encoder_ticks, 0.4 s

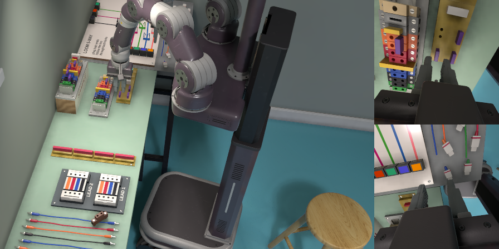R joints 31 48 7 123 10 2 36, 329 -351 122, 0 0 -100, -98 -22 0, 37. L joints -35 49 37 72 0 21 -43, 400 -50 64, 0 0 -100, -98 -21 0, 19. Torso joints 804. Base. Camera -127 1296 1378, 12 -69 -72, -95 -28 11
2404,2596,2125,3451,2166,2067,2454,37,1649,2604,2473,2869,2048,2290,1561,19,804,0,0,2048

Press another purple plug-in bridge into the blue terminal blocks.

2403,2595,2125,3451,2166,2067,2454,37,1649,2659,2471,2832,2048,2274,1562,19,804,0,0,2048
